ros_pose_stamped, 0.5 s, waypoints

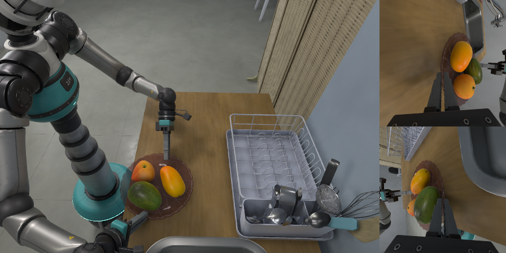R 355 -357 42, 34 66 -67, -19 -65 -74, 4. L 409 -125 35, 1 -75 -66, -14 -66 74, 5. Camera 493 -619 767, 0 66 -75, 100 1 1
right_pose: {position: {x: 0.3548, y: -0.3571, z: 0.0423}, orientation: {x: -0.900, y: 0.156, z: -0.121, w: 0.389}}
right_gripper: {position: 0.0043}
left_pose: {position: {x: 0.4092, y: -0.1251, z: 0.0348}, orientation: {x: 0.909, y: -0.063, z: 0.037, w: 0.410}}
left_gripper: {position: 0.0048}

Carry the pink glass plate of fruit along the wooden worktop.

right_pose: {position: {x: 0.3592, y: -0.3393, z: 0.0901}, orientation: {x: -0.895, y: 0.154, z: -0.128, w: 0.398}}
right_gripper: {position: 0.0003}
left_pose: {position: {x: 0.4124, y: -0.1061, z: 0.0847}, orientation: {x: 0.904, y: -0.057, z: 0.034, w: 0.422}}
left_gripper: {position: 0.0000}
